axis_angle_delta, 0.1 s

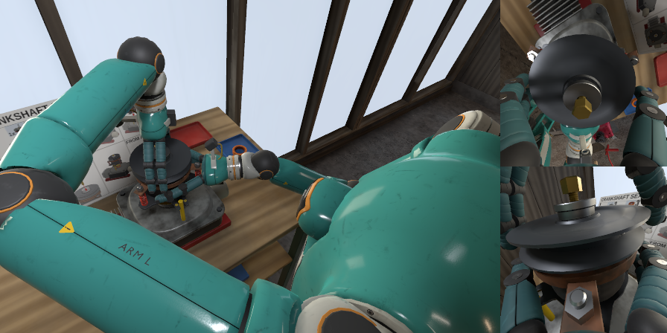R 500 102 206, 66 74 -9, 73 -67 -10, 126, tips 0 -82 142, 12 80 143, -12 80 143. L 503 101 248, 0 0 -100, 74 -67 0, 126, tips 0 84 141, 12 -82 141, -12 -82 142. Base. Camera 72 326 708, 44 -55 -71, -74 -67 7

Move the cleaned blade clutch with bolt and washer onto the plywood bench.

right gripper: 12.2; thumb: 0.0 1.4 0.4; index: 0.0 -1.1 0.4; middle: 0.0 -1.1 0.4
left position: 0.0 0.0 0.0; thumb: 0.0 -1.4 0.5; index: 0.0 1.0 0.5; middle: 0.0 1.1 0.5
